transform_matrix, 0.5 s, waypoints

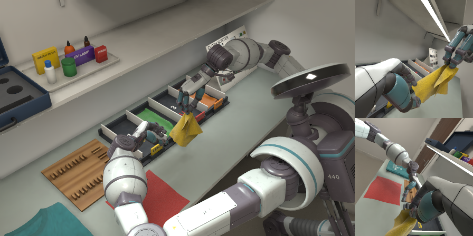R 572 121 284, 4 14 -99, 32 94 15, 0, tips 22 49 153, 30 66 155, 6 62 153. L 616 229 168, -36 -74 -57, -86 50 -11, 32, tips 21 -32 153, 30 -84 154, 6 -84 155. Base. Camera -143 965 1131, 53 -57 -63, -72 -69 2
right matrix: -0.947 0.319 0.041 0.572 0.322 0.936 0.143 0.121 0.007 0.148 -0.989 0.284; gripper: 0.000; thumb: 0.022 0.049 0.153; index: 0.030 0.066 0.155; middle: 0.006 0.062 0.153
left matrix: -0.370 -0.857 -0.359 0.616 -0.446 0.503 -0.740 0.229 0.815 -0.114 -0.568 0.168; gripper: 0.032; thumb: 0.021 -0.032 0.153; index: 0.030 -0.084 0.154; middle: 0.006 -0.084 0.155
base: 0.000 0.000 0.000

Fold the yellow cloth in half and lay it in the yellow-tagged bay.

right matrix: -0.915 0.399 0.062 0.583 0.404 0.904 0.139 0.116 0.000 0.152 -0.988 0.284; thumb: 0.025 0.074 0.143; index: 0.029 0.049 0.147; middle: 0.007 0.057 0.150
left matrix: -0.096 -0.946 -0.309 0.605 -0.399 0.321 -0.859 0.199 0.912 0.041 -0.409 0.164
